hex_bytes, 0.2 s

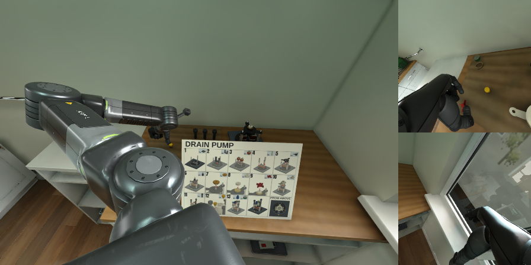R 498 179 -87, 0 100 0, 91 0 42, 96, tips 15 -12 123, 21 106 124, 4 106 125, -13 107 122, -28 104 102. L -171 528 553, 0 100 0, 67 0 -74, 18, tips 17 -24 107, 17 -70 108, 6 -44 74, -10 -40 66, -21 -39 59. Base. Head 65 41. Camera 1488, 0 65 76, 100 0 0

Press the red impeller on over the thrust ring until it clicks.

8007FC7FF80080080000080080080080080080080080080080080080080080080062A6F28547EC80C717D00800800800800800800800800800800800800800800800800800800800800
